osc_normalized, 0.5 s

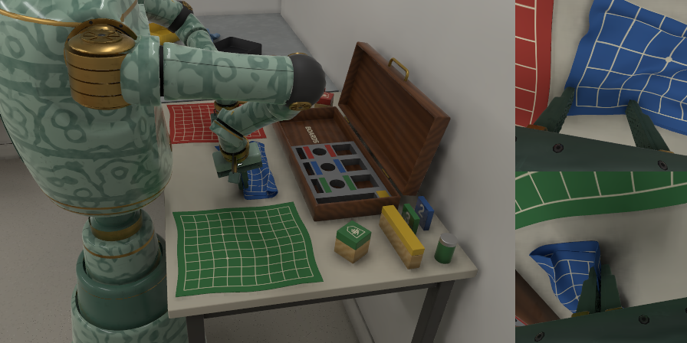R 323 8 829, 19 26 -95, -98 6 -19, 3. L 325 207 814, 1 -1 -100, -6 -100 1, 68. Base. Camera 103 -958 1537, 21 80 -56, 97 -25 1

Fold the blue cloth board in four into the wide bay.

[-0.004, 0.001, 0.006, 0.000, -0.013, 0.002, 0.69, -0.001, 0.001, 0.012, 0.000, 0.000, 0.000, -0.23, 0.000, 0.000, 0.000]
